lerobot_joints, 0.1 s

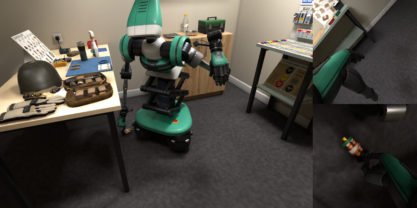R joints 9 28 -31 52 -17 -24 -19, 192 -426 117, -6 -78 -63, 34 57 -75, 0, tips 33 78 95, 28 110 121, 6 40 64, -10 37 58, -22 38 55. L joints 0 50 83 141 69 -116 29, 346 478 821, 0 1 -100, -85 -53 0, 96, tips 15 12 123, 21 -106 124, 4 -106 125, -12 -107 122, -28 -104 102. Torso joints 21. Base. Camera 1261 664 1207, -74 -44 -51, -49 87 -5
{"right_j1.pos": 8.7, "right_j2.pos": 27.6, "right_j3.pos": -30.7, "right_j4.pos": 51.9, "right_j5.pos": -16.5, "right_j6.pos": -24.1, "right_j7.pos": -19.1, "right_grip.pos": 0, "right_thumb_x.pos": 32.8, "right_thumb_y.pos": 78.0, "right_thumb_z.pos": 94.6, "right_index_x.pos": 28.4, "right_index_y.pos": 110.0, "right_index_z.pos": 121.2, "right_middle_x.pos": 5.8, "right_middle_y.pos": 39.8, "right_middle_z.pos": 63.9, "right_ring_x.pos": -9.7, "right_ring_y.pos": 37.5, "right_ring_z.pos": 58.4, "right_little_x.pos": -22.0, "right_little_y.pos": 37.8, "right_little_z.pos": 54.9, "left_j1.pos": -0.2, "left_j2.pos": 49.6, "left_j3.pos": 83.0, "left_j4.pos": 140.6, "left_j5.pos": 68.9, "left_j6.pos": -115.9, "left_j7.pos": 28.7, "left_grip.pos": 100, "left_thumb_x.pos": 15.1, "left_thumb_y.pos": 12.0, "left_thumb_z.pos": 123.1, "left_index_x.pos": 21.1, "left_index_y.pos": -105.7, "left_index_z.pos": 124.2, "left_middle_x.pos": 4.0, "left_middle_y.pos": -106.2, "left_middle_z.pos": 125.3, "left_ring_x.pos": -12.5, "left_ring_y.pos": -106.9, "left_ring_z.pos": 121.5, "left_little_x.pos": -28.1, "left_little_y.pos": -104.4, "left_little_z.pos": 102.2, "t1.pos": 20.9, "forward.pos": 0.0, "left.pos": 0.0, "turn_left.pos": 0.0}

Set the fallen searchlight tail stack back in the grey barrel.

{"right_j1.pos": 9.0, "right_j2.pos": 27.4, "right_j3.pos": -30.7, "right_j4.pos": 51.4, "right_j5.pos": -16.6, "right_j6.pos": -23.8, "right_j7.pos": -19.1, "right_grip.pos": 0, "right_thumb_x.pos": 32.9, "right_thumb_y.pos": 78.0, "right_thumb_z.pos": 95.1, "right_index_x.pos": 28.7, "right_index_y.pos": 110.3, "right_index_z.pos": 121.2, "right_middle_x.pos": 5.8, "right_middle_y.pos": 39.8, "right_middle_z.pos": 63.8, "right_ring_x.pos": -9.8, "right_ring_y.pos": 37.5, "right_ring_z.pos": 58.4, "right_little_x.pos": -21.5, "right_little_y.pos": 37.5, "right_little_z.pos": 55.1, "left_j1.pos": -0.2, "left_j2.pos": 49.6, "left_j3.pos": 82.9, "left_j4.pos": 140.6, "left_j5.pos": 68.9, "left_j6.pos": -115.9, "left_j7.pos": 28.7, "left_grip.pos": 100, "left_thumb_x.pos": 15.1, "left_thumb_y.pos": 12.0, "left_thumb_z.pos": 123.1, "left_index_x.pos": 21.1, "left_index_y.pos": -105.7, "left_index_z.pos": 124.2, "left_middle_x.pos": 4.0, "left_middle_y.pos": -106.2, "left_middle_z.pos": 125.3, "left_ring_x.pos": -12.5, "left_ring_y.pos": -106.9, "left_ring_z.pos": 121.5, "left_little_x.pos": -28.1, "left_little_y.pos": -104.4, "left_little_z.pos": 102.2, "t1.pos": 20.9, "forward.pos": 0.0, "left.pos": 0.0, "turn_left.pos": 0.0}
